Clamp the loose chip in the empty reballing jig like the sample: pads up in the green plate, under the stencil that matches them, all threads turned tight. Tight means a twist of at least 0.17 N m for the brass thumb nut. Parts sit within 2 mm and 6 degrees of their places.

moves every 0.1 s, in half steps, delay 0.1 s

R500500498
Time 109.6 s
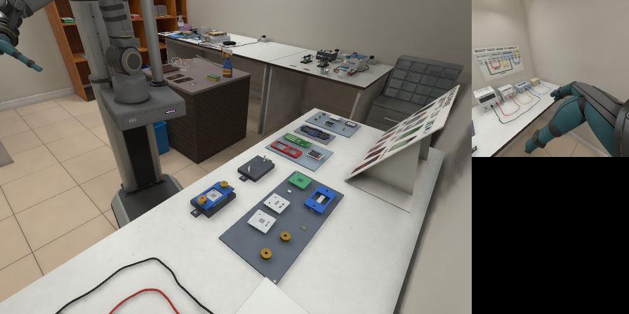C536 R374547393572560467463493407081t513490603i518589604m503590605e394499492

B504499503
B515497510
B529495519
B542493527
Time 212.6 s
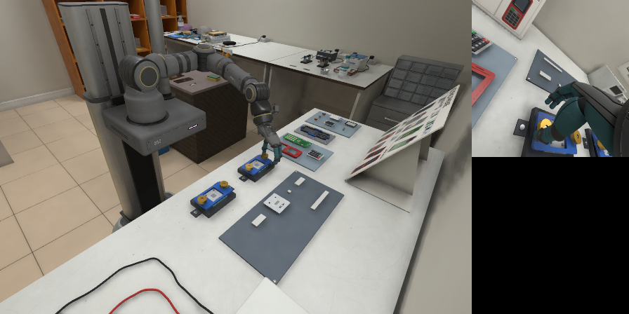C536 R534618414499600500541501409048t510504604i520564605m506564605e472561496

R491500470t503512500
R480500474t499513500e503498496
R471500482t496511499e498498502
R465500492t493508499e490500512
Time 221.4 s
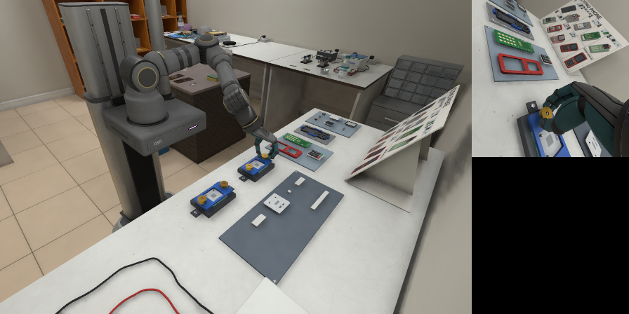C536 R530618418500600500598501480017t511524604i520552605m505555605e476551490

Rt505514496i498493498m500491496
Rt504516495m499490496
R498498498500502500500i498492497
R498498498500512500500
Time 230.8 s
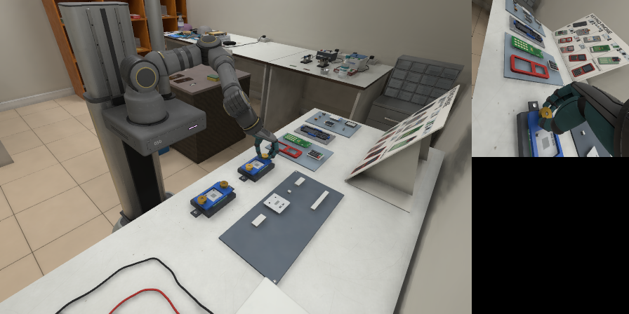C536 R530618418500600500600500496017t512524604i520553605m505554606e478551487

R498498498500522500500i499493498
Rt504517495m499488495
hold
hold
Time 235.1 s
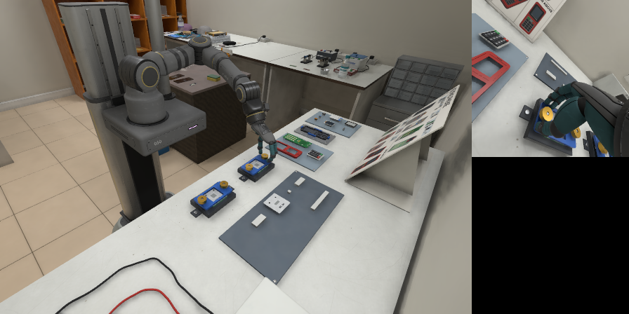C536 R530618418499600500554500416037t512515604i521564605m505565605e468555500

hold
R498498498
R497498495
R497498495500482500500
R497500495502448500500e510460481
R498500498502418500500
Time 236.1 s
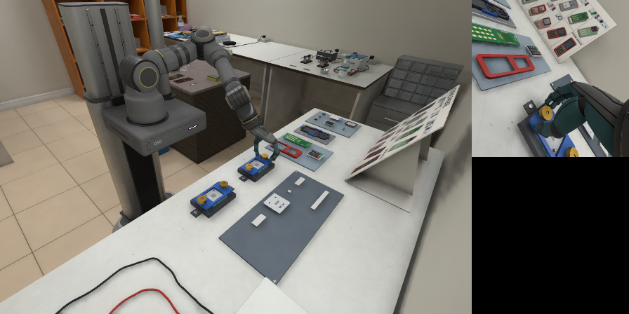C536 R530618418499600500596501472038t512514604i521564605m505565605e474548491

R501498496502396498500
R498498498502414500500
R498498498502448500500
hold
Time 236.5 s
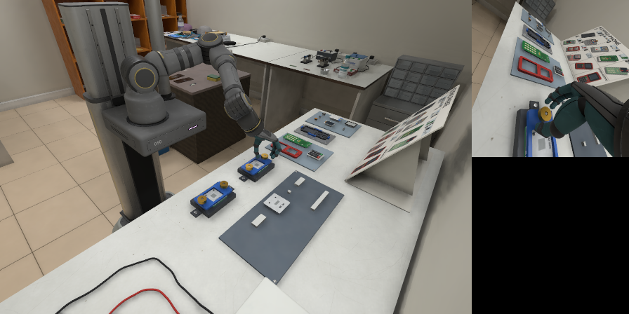C536 R530618417500600499597501523038t512514604i521564605m505565605e481549480

hold
hold
Rt500503500i499497500m500497500
Rt500505500i499495500m500495500
Rt500505500i500495500m500495500
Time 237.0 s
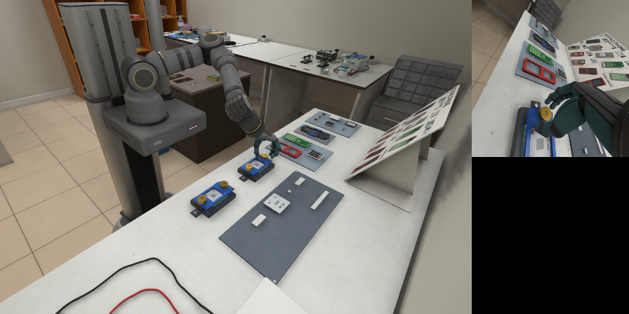C536 R530618417499600500597501525035t512516604i520563605m505563605e482549479

Rt500504500i500495500m500495500
Rt500504500i500495500m500495500
Ri500495500m500495500
Rt500504500i500494500m500495500
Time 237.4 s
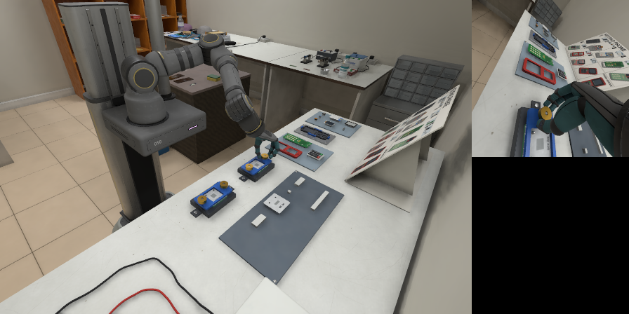C536 R530618417499600500597501525023t513521604i520556605m505556605e482549479

Rt500499500i500494500m500495500
Rt501500500i500499500m500499500
Rt501507498i499497498m500497498
Rt501515496i499494497m500495497
Rt501519495i499491497m500492497
Rt501517495
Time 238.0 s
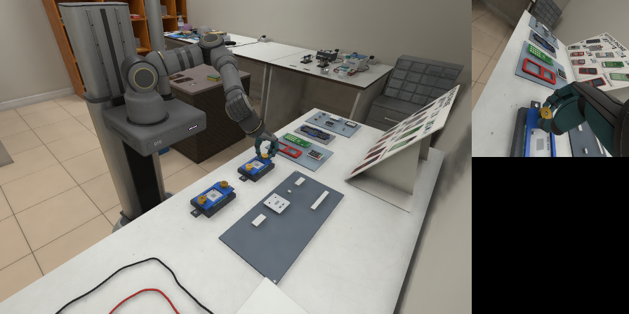C536 R530618417499600500597501525018t513523604i520553605m505553605e482549479

R498498500500512500500m500492497e496506513
R498498500500526500500
R498500500500542500500
R498500500500552498500t501514496
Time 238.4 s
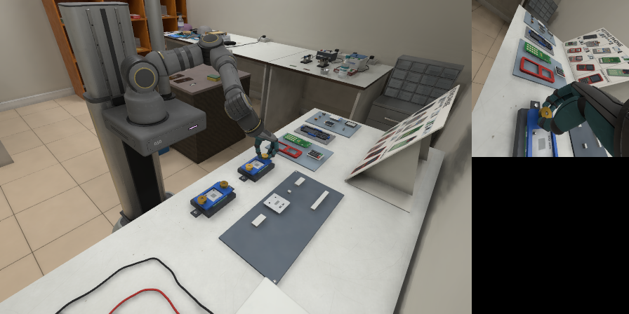C536 R530618418499600500599501512017t512523604i521552605m506553605e480550482

R498498500500558500500t502516495m499491496
R498498498500556500500t504514496i498494498m499491496
R498498498498538500500t505516496i498493498m499490496e480502531
R499498496498520500500i498494498
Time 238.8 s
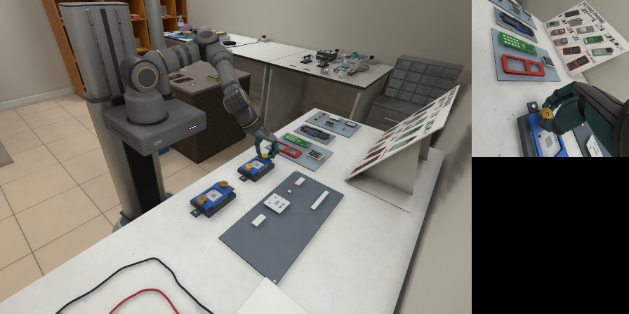C536 R530618418499600500599501483016t510524604i520551605m506555605e477548488

hold
R499500496500502500500t506515495
hold
R497500495500502500500
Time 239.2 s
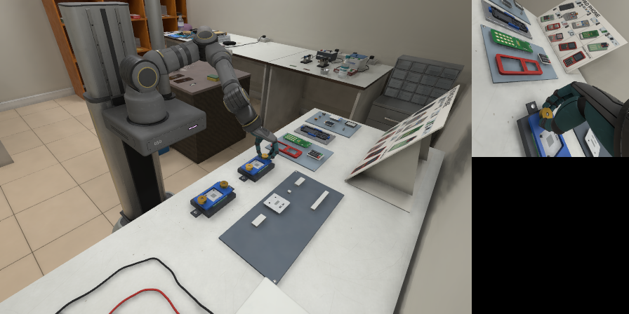C536 R530618418500600500598500478016t510524604i520551605m506555605e475549490

R499498496500514500500
R499498494500526500500
R497498493500538500500t507515495m499489495
R497498493500540500500
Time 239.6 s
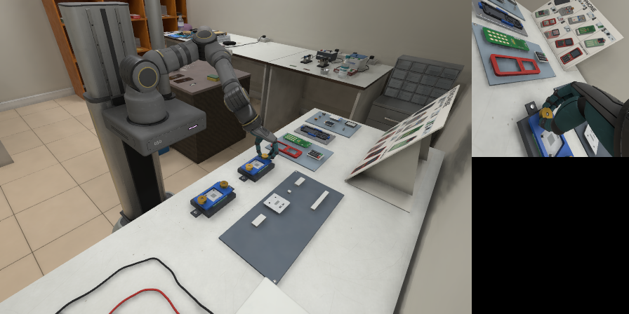C536 R530618418500600500595500469016t511524604i520551605m506555605e474548491

R497498493500530500500
hold
hold
hold
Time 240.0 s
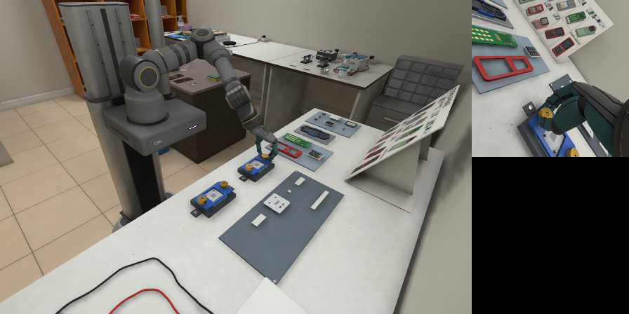C536 R530618418500600500589500454016t512524604i520551605m506554605e472548494

R498500498500500500500
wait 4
R499498496500512500500
R499498496500522500500
R499498496500530500500
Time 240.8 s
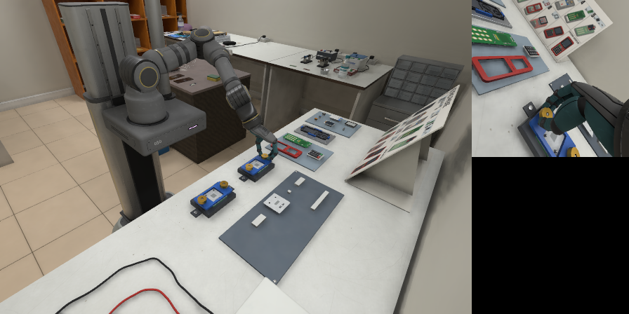C536 R530618418500600500587500451016t512524604i520551605m506554605e472548494

R497498495500532500500
R497498495500534500500
R497498495500532500500
R497498495500524500500
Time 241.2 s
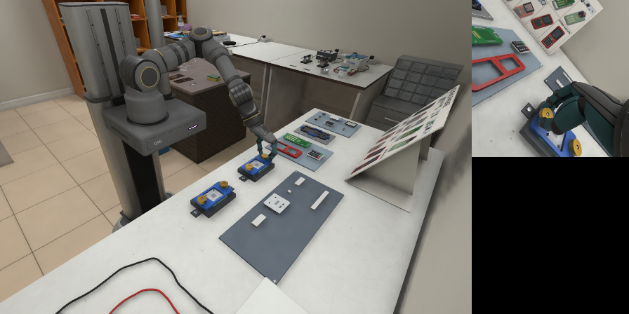C536 R530618418500600500577500436017t512524604i520551605m506555605e470547496

hold
hold
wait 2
R498500498500500500500
hold
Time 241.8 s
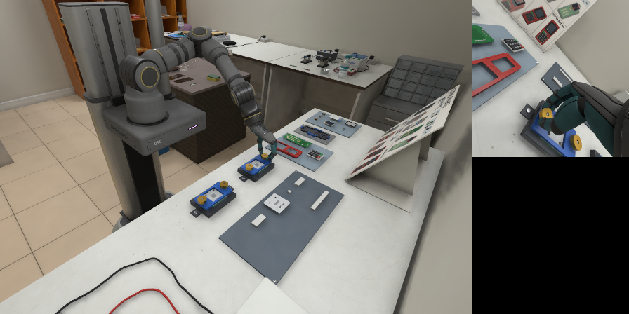C536 R530618418501600500572500430017t512524604i520551605m506555605e469547497

hold
Rt507516495m499488495
R498500498500500500500
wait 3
Rt505511497i499496499m499491497
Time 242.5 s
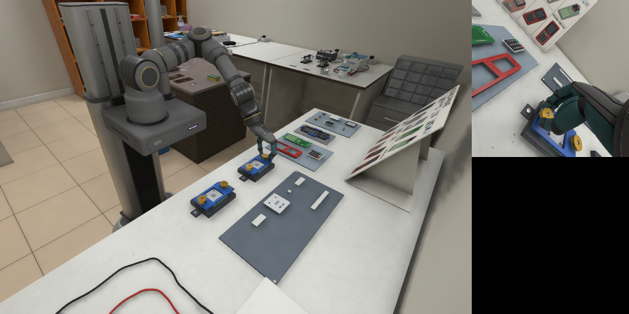C536 R530618418501600500572499431017t512524604i520550605m505555605e469547497

Rt502503499i500499499m500497499
Rt500499500i500501500m500501500
Rt500499500i500502500m500501500
Rt500498500i500502500m500502500
Rt500498500i500502500m500502500
Rt501494500i500509500m500506499
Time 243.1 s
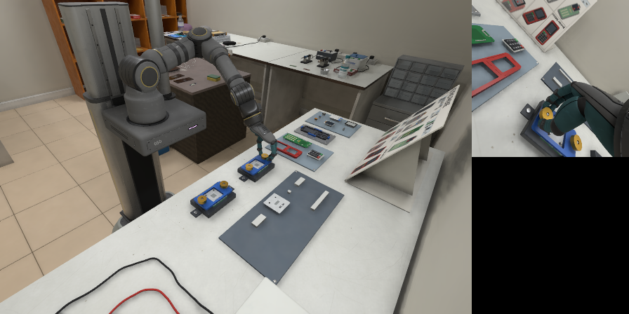C536 R530618418501600500572499431021t511522604i520553605m505557606e469547497

Rt501493500i500512500m500506499
Rt501495501m500505500
Ri500504500
R500494498
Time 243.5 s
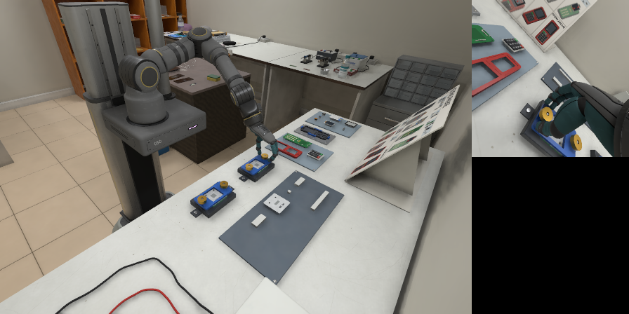C536 R530618418501600500572499430036t512515604i520564605m505563605e469547497

R495478493500500502500
R487464483
R466466463
R451480444
